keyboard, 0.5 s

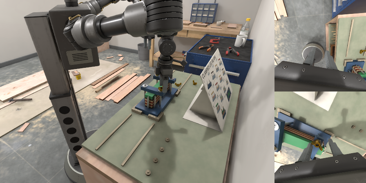R 123 419 691, -1 100 0, 10 0 -99, 54. L 72 385 1233, 0 100 0, 65 0 -76, 32. Base. Camera 600, -1 54 84, 100 2 0

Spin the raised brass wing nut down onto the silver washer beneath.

R> a39 f1 s18 x1
